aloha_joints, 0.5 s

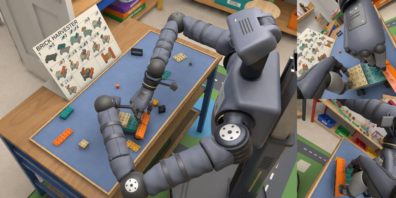R joints 84 32 -90 121 68 -56 29, 407 31 841, -3 1 -100, 42 91 -1, 28, tips 15 17 124, 15 76 126, 6 44 74, -10 40 66, -21 39 60. L joints 69 35 -68 97 88 -67 -24, 522 51 838, 1 0 -100, -18 98 0, 7, tips 15 -31 125, 15 -63 126, 7 -44 74, -10 -41 66, -21 -39 59. Torso joints 566. Base. Camera 191 772 1859, 17 -63 -76, -97 -25 0
[1.201, 0.615, -1.178, 1.696, 1.535, -1.172, -0.426, 0.08, 0.015, -0.031, 0.125, 0.015, -0.063, 0.126, 0.007, -0.044, 0.074, -0.010, -0.041, 0.066, -0.021, -0.039, 0.059, 1.464, 0.553, -1.573, 2.114, 1.190, -0.981, 0.513, 0.29, 0.015, 0.017, 0.124, 0.015, 0.076, 0.126, 0.006, 0.044, 0.074, -0.010, 0.040, 0.066, -0.021, 0.039, 0.060, 0.566, 0.000, 0.000, 0.000]

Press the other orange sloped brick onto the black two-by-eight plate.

[1.190, 0.617, -1.181, 1.691, 1.536, -1.166, -0.435, 0.11, 0.016, -0.028, 0.125, 0.015, -0.063, 0.125, 0.007, -0.044, 0.074, -0.010, -0.041, 0.066, -0.021, -0.039, 0.059, 1.464, 0.518, -1.561, 1.969, 1.544, -0.925, -0.119, 0.29, 0.015, 0.018, 0.124, 0.015, 0.077, 0.126, 0.006, 0.044, 0.074, -0.010, 0.040, 0.067, -0.021, 0.039, 0.059, 0.566, 0.000, 0.000, 0.000]
